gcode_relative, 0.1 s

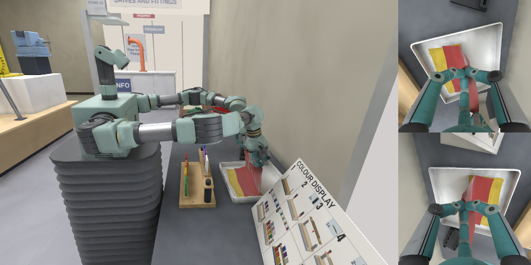R 672 -95 165, 27 -1 -96, -85 47 -24, 0, tips 0 -7 144, 5 5 144, -9 4 143. L 662 86 165, 25 -1 -97, 91 35 23, 4, tips 0 10 145, 4 -4 143, -11 -7 144. Base. Camera 332 -832 617, 8 93 -37, 100 -8 1

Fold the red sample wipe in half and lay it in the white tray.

T1 G91 G1 X5.2 Y0.1 Z-4.9 A0.3 B-0.8 C-0.6 S4.2
T2 G91 G1 X5.7 Y-0.2 Z-5.0 A0.0 B-0.7 C0.2 S2.3
